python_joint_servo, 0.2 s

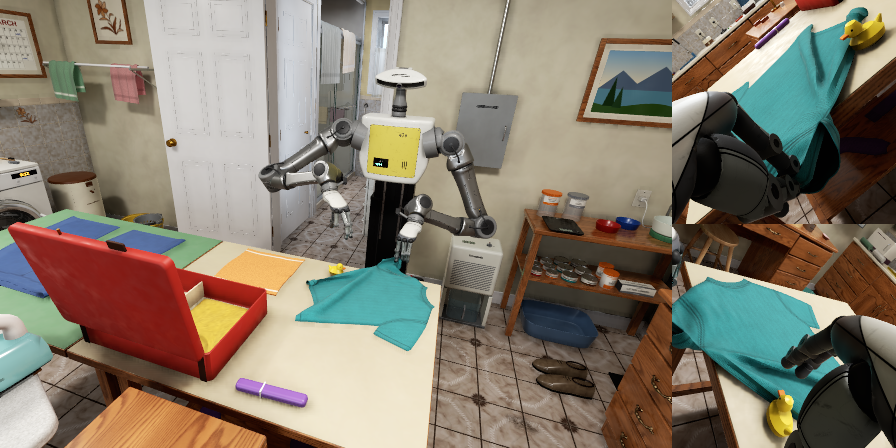R joints 33 51 -48 139 37 -71 36, 504 -107 954, 6 6 -100, 71 70 9, 104, tips 9 -10 133, 26 112 135, 7 112 135, -11 43 74. L joints 4 32 -54 135 -18 -81 55, 444 122 848, 21 -3 -98, -97 14 -21, 0, tips 19 -54 132, 29 -61 138, 5 -42 130, -11 -51 131. Torso joints 753. Base. Camera 1653 225 1497, -88 -27 -40, -31 95 4
right.servo_j([0.581, 0.887, -0.842, 2.430, 0.653, -1.244, 0.632])
right.gripper.move(0.104)
right.move_thumb(0.009, -0.010, 0.133)
right.move_index(0.026, 0.112, 0.135)
right.move_middle(0.007, 0.112, 0.135)
right.move_ring(-0.011, 0.043, 0.074)
left.servo_j([0.076, 0.554, -0.943, 2.358, -0.311, -1.410, 0.952])
left.gripper.move(0.000)
left.move_thumb(0.019, -0.054, 0.132)
left.move_index(0.029, -0.061, 0.138)
left.move_middle(0.005, -0.042, 0.130)
left.move_ring(-0.011, -0.051, 0.131)
torso.move(0.753)
base.move(0.000, 0.000, 0.000)

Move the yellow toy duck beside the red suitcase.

right.servo_j([0.581, 0.862, -0.847, 2.415, 0.622, -1.271, 0.667])
right.gripper.move(0.091)
right.move_thumb(0.010, 0.000, 0.134)
right.move_index(0.026, 0.103, 0.136)
right.move_middle(0.007, 0.105, 0.135)
right.move_ring(-0.011, 0.043, 0.072)
left.servo_j([0.075, 0.557, -0.943, 2.359, -0.308, -1.410, 0.950])
left.move_thumb(0.022, -0.079, 0.117)
left.move_index(0.019, -0.032, 0.125)
left.move_middle(0.006, -0.041, 0.129)
left.move_ring(-0.011, -0.052, 0.131)
